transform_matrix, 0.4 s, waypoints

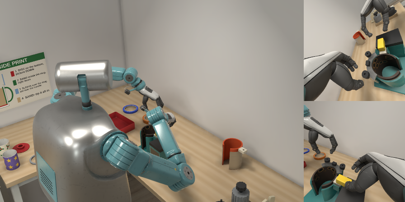R 457 46 210, 5 50 -87, 100 -1 5, 42, tips 15 18 124, 21 75 125, 4 75 125. L 523 214 206, 2 0 -100, -66 75 -1, 40, tips 15 -19 124, 24 -74 125, 6 -74 125. Base. Camera -464 -1164 1172, 51 72 -47, 80 -60 -5
right matrix: -0.016 0.999 0.052 0.457 0.868 -0.012 0.497 0.046 0.497 0.053 -0.866 0.210; gripper: 0.042; thumb: 0.015 0.018 0.124; index: 0.021 0.075 0.125; middle: 0.004 0.075 0.125
left matrix: -0.747 -0.664 0.022 0.523 -0.664 0.748 0.004 0.214 -0.019 -0.012 -1.000 0.206; gripper: 0.040; thumb: 0.015 -0.019 0.124; index: 0.024 -0.074 0.125; middle: 0.006 -0.074 0.125
base: 0.000 0.000 0.000

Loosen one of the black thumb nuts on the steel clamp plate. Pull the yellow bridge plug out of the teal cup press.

right matrix: -0.009 0.999 0.050 0.457 0.864 -0.018 0.503 0.046 0.503 0.048 -0.863 0.211; thumb: 0.015 0.017 0.125; middle: 0.004 0.076 0.125
left matrix: -0.750 -0.662 0.014 0.520 -0.662 0.750 0.006 0.209 -0.014 -0.005 -1.000 0.203; index: 0.024 -0.074 0.126
